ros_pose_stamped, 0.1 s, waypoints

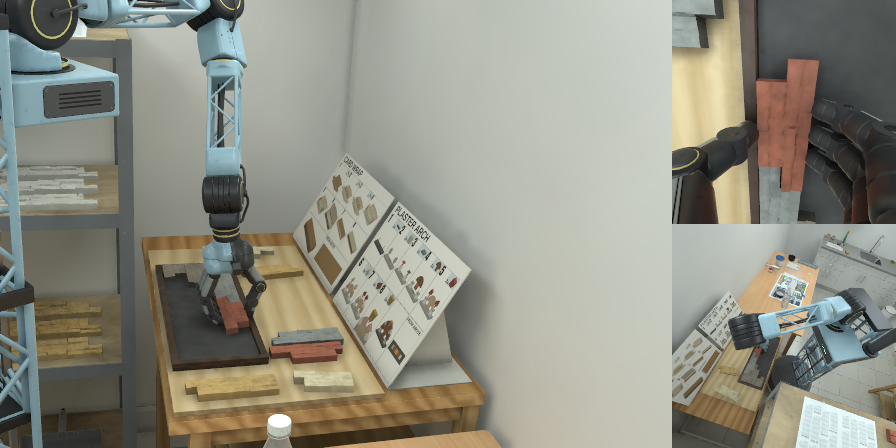R 438 -151 50, 8 -6 -99, -86 50 -10, 51, tips 0 -38 176, 30 36 178, 0 36 178, -30 36 178. Camera -619 -1417 870, 69 63 -34, 69 -72 8
pose: {position: {x: 0.4379, y: -0.1507, z: 0.0504}, orientation: {x: -0.498, y: 0.866, z: -0.046, w: 0.022}}
gripper: {position: 0.0507}
thumb: {thumb_x: 0.0000, thumb_y: -0.0381, thumb_z: 0.1758}
index: {index_x: 0.0303, index_y: 0.0355, index_z: 0.1781}
middle: {middle_x: 0.0000, middle_y: 0.0358, middle_z: 0.1779}
ring: {ring_x: -0.0303, ring_y: 0.0358, ring_z: 0.1781}

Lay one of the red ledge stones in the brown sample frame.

pose: {position: {x: 0.4406, y: -0.1508, z: 0.0521}, orientation: {x: -0.497, y: 0.866, z: -0.049, w: 0.025}}
gripper: {position: 0.0549}
thumb: {thumb_x: 0.0000, thumb_y: -0.0404, thumb_z: 0.1757}
index: {index_x: 0.0303, index_y: 0.0382, index_z: 0.1781}
middle: {middle_x: 0.0000, middle_y: 0.0375, middle_z: 0.1779}
ring: {ring_x: -0.0303, ring_y: 0.0383, ring_z: 0.1781}
